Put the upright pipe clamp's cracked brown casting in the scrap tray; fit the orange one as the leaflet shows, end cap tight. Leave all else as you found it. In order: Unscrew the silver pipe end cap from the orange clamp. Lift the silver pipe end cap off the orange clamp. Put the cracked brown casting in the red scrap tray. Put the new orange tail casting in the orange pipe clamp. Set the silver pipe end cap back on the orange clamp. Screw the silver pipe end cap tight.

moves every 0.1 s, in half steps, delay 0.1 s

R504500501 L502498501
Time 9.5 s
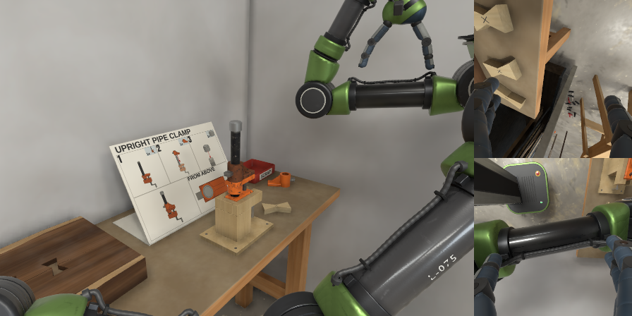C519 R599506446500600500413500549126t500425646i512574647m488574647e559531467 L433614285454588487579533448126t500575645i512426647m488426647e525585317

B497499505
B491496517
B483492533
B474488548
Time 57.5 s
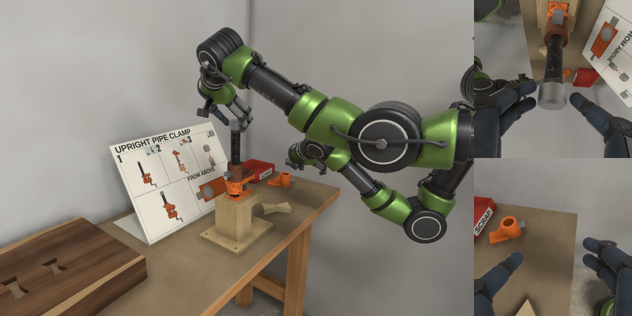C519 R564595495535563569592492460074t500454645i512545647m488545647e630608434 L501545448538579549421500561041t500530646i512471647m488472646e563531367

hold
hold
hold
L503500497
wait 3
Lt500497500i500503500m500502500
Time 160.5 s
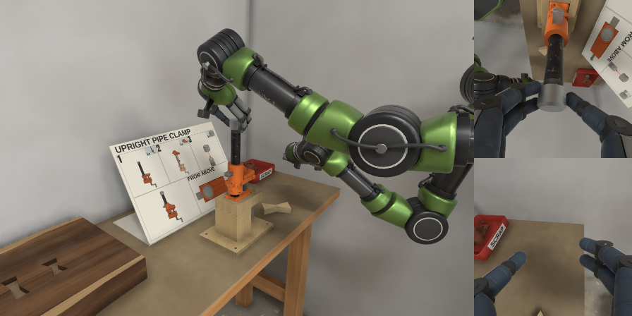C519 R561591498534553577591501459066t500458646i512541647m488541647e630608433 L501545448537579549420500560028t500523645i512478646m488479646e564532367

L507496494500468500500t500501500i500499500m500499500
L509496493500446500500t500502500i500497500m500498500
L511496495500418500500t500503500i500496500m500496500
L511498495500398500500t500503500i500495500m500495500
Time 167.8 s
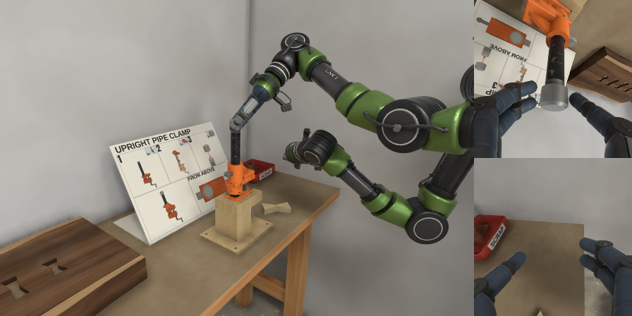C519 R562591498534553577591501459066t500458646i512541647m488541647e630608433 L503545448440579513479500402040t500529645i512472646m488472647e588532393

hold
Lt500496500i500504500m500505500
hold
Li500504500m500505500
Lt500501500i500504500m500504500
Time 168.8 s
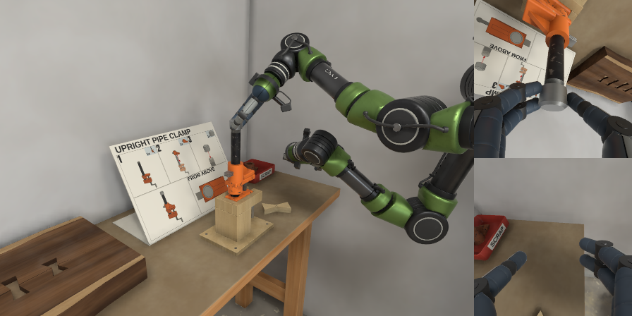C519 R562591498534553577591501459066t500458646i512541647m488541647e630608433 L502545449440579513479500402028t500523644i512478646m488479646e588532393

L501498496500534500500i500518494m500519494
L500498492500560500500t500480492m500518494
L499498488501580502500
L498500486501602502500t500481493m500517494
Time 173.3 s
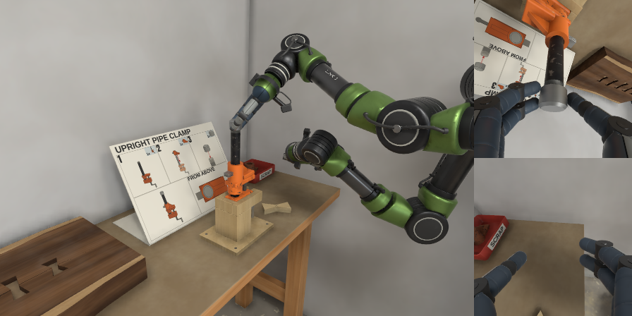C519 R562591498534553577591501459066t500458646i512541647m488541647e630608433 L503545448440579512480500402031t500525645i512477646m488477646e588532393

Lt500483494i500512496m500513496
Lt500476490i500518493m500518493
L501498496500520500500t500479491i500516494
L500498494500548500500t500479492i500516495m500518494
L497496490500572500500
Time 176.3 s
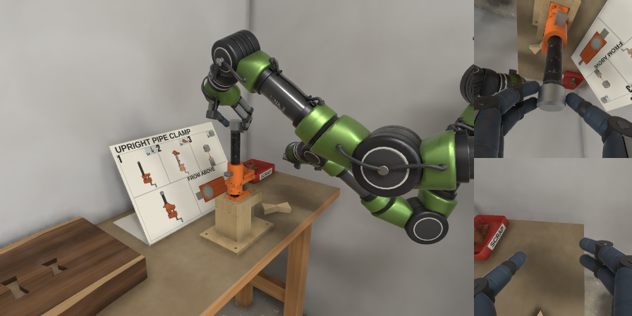C519 R561591498534553577591501459066t500458646i512541647m488541647e630608433 L501545448523579556407500538033t500525644i512475646m488475647e567544368

L514498498501378502500t500502501i500498500
L512498499501376502500t500502501
L513498501500376500500t500502501
L511498503500376500500i500499500
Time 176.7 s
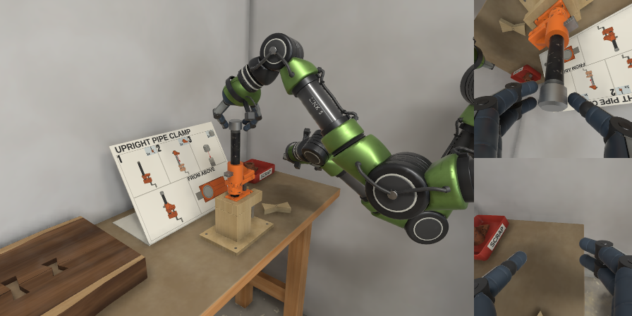C519 R562591498534553577591501459066t500458646i512541647m488541647e630608433 L502545448483579559404500472038t500528645i512473646m488472647e578556375

L509498504499378502500t500501500
L509496504499386502500
L507496504497398503500
L507496502498414501500
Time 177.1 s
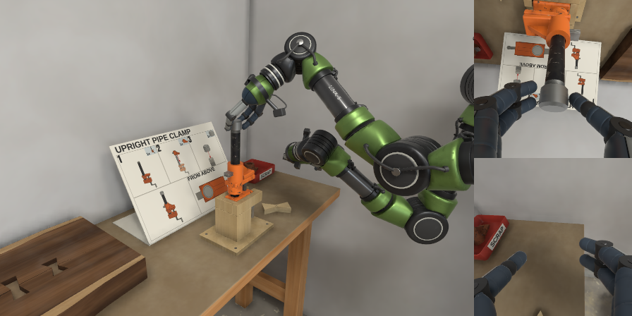C519 R562591498534553577591501459066t500458646i512541647m488541647e630608433 L502546448450579535444501417040t500529645i512472646m488472647e586548387

L506496498498444501500
hold
L505498495498490501500
hold
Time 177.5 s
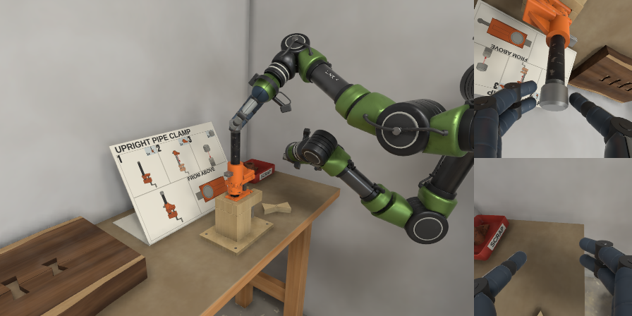C519 R562591498534553577591501459066t500458646i512541647m488541647e630608433 L502545448440579513479500402040t500529645i512472646m488472647e588533393

hold
hold
Lt500499500i500501500m500502500
Lt500496500i500504500m500505500
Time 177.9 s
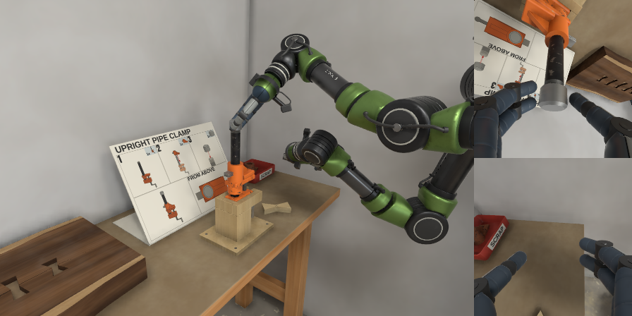C519 R562591498534553577591501459066t500458646i512541647m488541647e630608433 L502545448439579512480499402040t500529645i512472646m488472647e588532393

Lm500505500
Lt500496500i500504500m500505500
Lt500496500i500504500
Lt500497499i500502499m500503499
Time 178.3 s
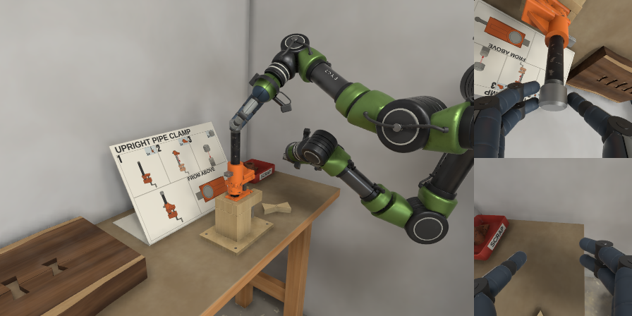C519 R562591498534553577591501459066t500458646i512541647m488541647e630608433 L502545448440579512480499402032t500526645i512476646m488477647e588532393

Lt500488496i500508498m500509497
Lt500479492i500515495m500516494
Lt500478491i500516495m500517494
L501498498502520499500t500479492i500517495m500518494
L500498494502548499500t500480493i500516495
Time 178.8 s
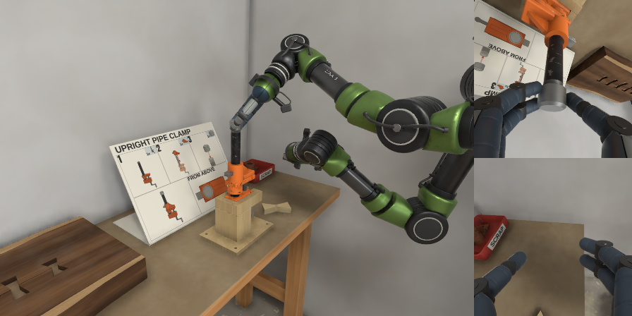C519 R561591498534553577591501459066t500458646i512541647m488541647e630608433 L502545448440579512480499402027t500522644i512478646m488479646e588532393

L499498490502572499500t500481493m500517494
L497498488500594500500t500482493i500515495
L495498489501614502500t500482494m500516495
L493498490501628502500t500483494i500514496m500515495
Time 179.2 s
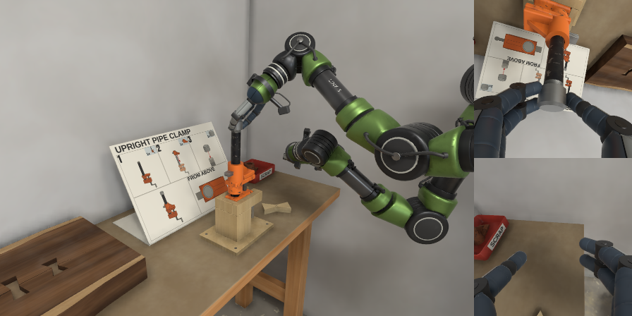C519 R562591498534553577591501459066t500458646i512541647m488541647e630608433 L502545448448579532448501414026t500522644i512478646m488479646e587546388

L493498490501636502500
L492498492502640501500
L491498496502642501500
L491498496504632501500t500484494
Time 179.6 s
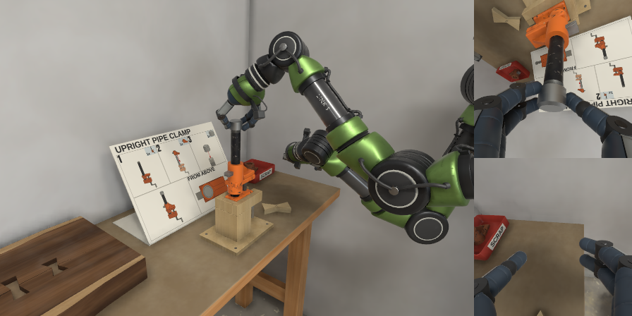C519 R562591498534553577591501459066t500458646i512541647m488541647e630608433 L502546448484580558404501473027t500522644i512478646m488479646e578555376

L493496498504614501500
L494498500504596501500
L496496501504580499500
L498496501504554499500
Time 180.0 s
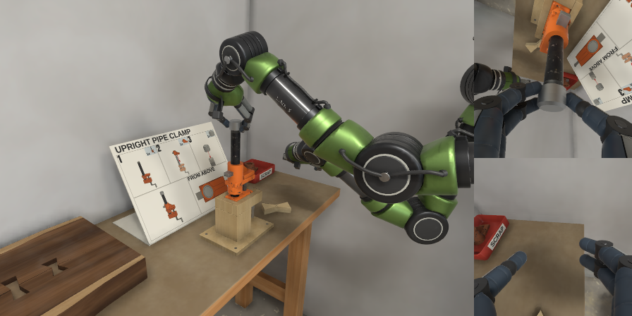C519 R561591498534553578591501459066t500458646i512541647m488541647e630608433 L501546448526579555409501541027t500522644i512478646m488479646e567542368

L501496498
hold
hold
hold
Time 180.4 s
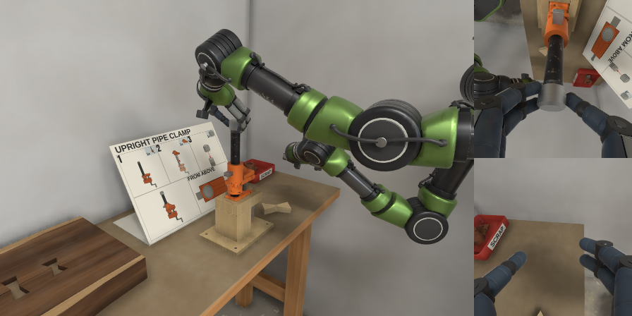C519 R561591498534553577591501459066t500458646i512541647m488541647e630608433 L501546448538579548421501561027t500522644i512478646m488479646e563530367

hold
hold
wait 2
L503496497501496502500t500489497i500510497m500510497
L503496497501488502500t500497499i500503499m500503499
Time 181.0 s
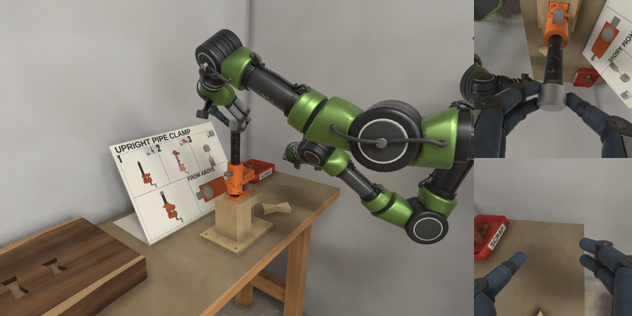C519 R561591498534553577591501459066t500458646i512541647m488541647e630608433 L501545448538579549421501561027t500522644i512478646m488479646e563530367

L505496496501468502500t500501500i500499500m500499500
L507496496500446500500t500502500i500498500m500498500
L511498495500418500500t500503500i500497500m500497500
L513498494500396500500t500503500i500497500m500497500
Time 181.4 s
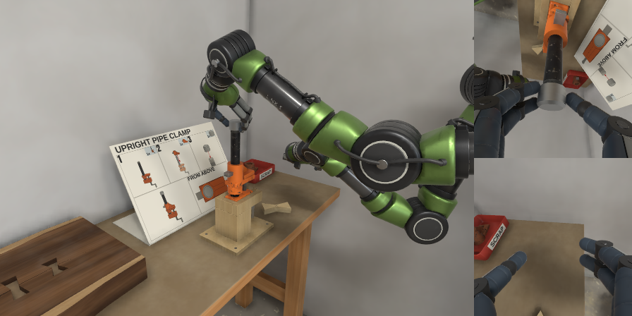C519 R561591498534553577591501459066t500458646i512541647m488541647e630608433 L501545448527579555410500544032t500525644i512476646m488476647e565539368

L513498496500382500500t500502500
L513498496500378500500i500498500m500497500
L512498499500376500500t500502500i500498500
L512498499500376500500t500502501m500498500
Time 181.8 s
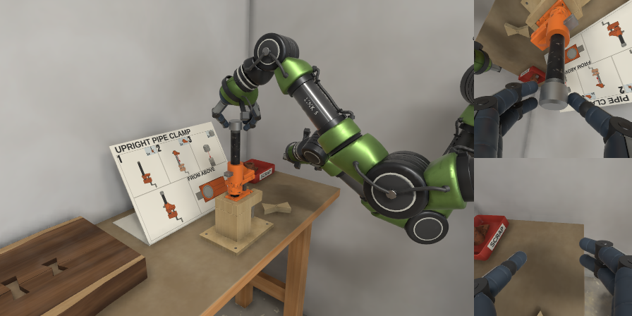C519 R562591498534553577591501459066t500458646i512541647m488541647e630608433 L502545448489579560402501481037t500527644i512473646m488473647e576554373

L511498501499376502500
L511498503499378502500
L509496504497386503500t500501500
L507496504498398501500
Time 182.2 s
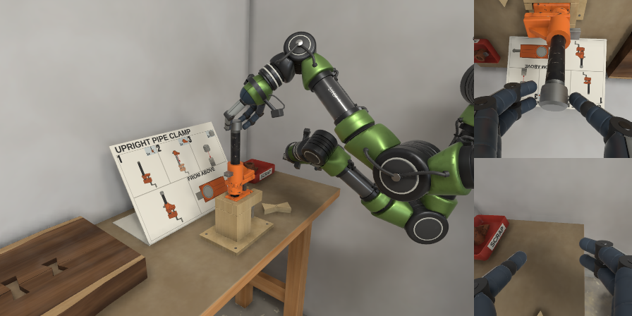C519 R562591498534553577591501459066t500458646i512541647m488541647e630608433 L502545448453579540437502422040t500529645i512472646m488472647e585552384

L507496502498414501500
L506496498498444501500
hold
hold
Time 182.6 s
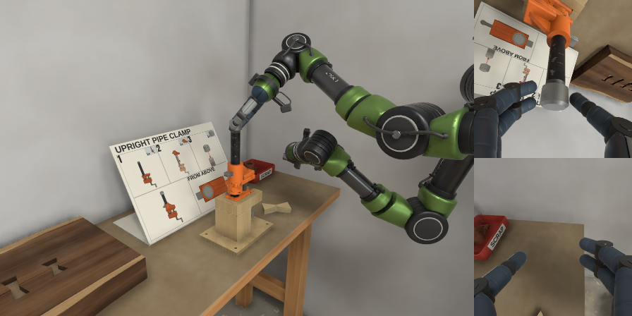C519 R562591498534553577591501459066t500458646i512541647m488541647e630608433 L502545448440579514477501403041t500530645i512472646m488472647e588535393

L503498497
hold
Lt500499500i500501500m500502500
L503498497500500500500t500496500i500504500m500505500
hold
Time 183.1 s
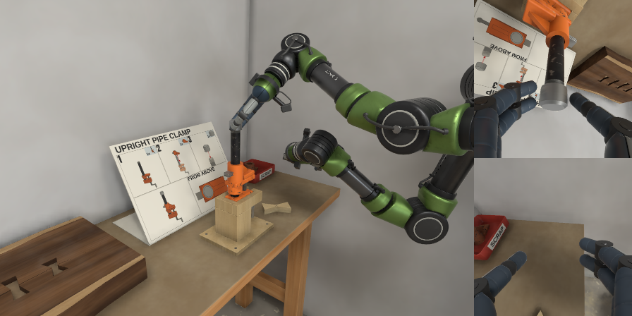C519 R562591498534553577591501459066t500458646i512541647m488541647e630608433 L503545448440579513479500402041t500530645i512472646m488472647e588533393

Lt500496500i500504500m500505500
L501498498t500496500i500504500m500504500
Li500502500m500502500
Lt500488496i500508498m500508497
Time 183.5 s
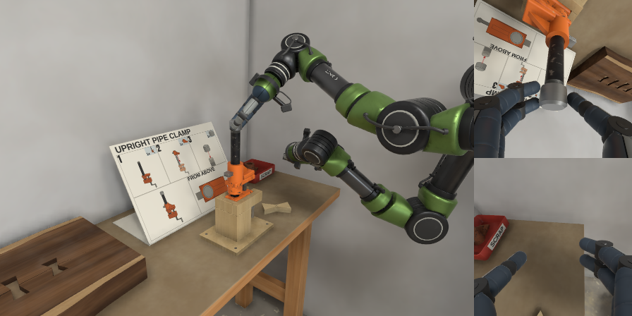C519 R562591498534553577591501459066t500458646i512541647m488541647e630608433 L503545448440579513479500402032t500526645i512476646m488477647e588533393

Lt500479491i500514495m500515494
Lt500478491i500515495m500517494
L501498496500520500500i500516495m500517494
L500498494500548500500t500481493
